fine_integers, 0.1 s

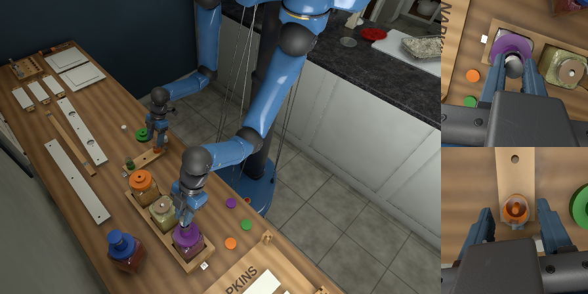R 476 -141 955, 34 5 -94, 13 -99 0, 54. L 647 321 1146, 34 5 -94, 14 -99 0, 23. Base. Camera 803 640 1913, -43 -45 -78, -74 68 1
47610,-14106,95532,-30605,-2046,-5412,5370,64748,32058,114603,-30642,-2097,-5388,2314,0,0,0

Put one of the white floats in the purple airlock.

47557,-14115,93628,-30602,-2043,-5428,5370,64763,32059,113044,-30638,-2095,-5396,2072,-7,-5,0
